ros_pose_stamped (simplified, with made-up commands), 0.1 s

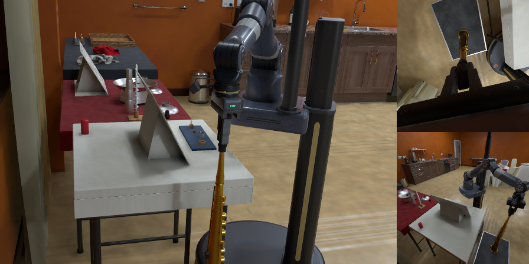R 69 641 230, 0 1 -100, 52 -85 -1, 20. Base. Camera -177 1749 638, 26 -91 -33, -96 -29 5
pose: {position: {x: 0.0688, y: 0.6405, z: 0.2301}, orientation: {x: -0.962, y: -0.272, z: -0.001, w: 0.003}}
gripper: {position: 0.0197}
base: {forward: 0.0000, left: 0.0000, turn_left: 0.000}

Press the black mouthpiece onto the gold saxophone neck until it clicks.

pose: {position: {x: 0.0685, y: 0.6399, z: 0.2290}, orientation: {x: -0.962, y: -0.272, z: -0.001, w: 0.002}}
gripper: {position: 0.0437}
base: {forward: -0.0002, left: 0.0000, turn_left: 0.000}
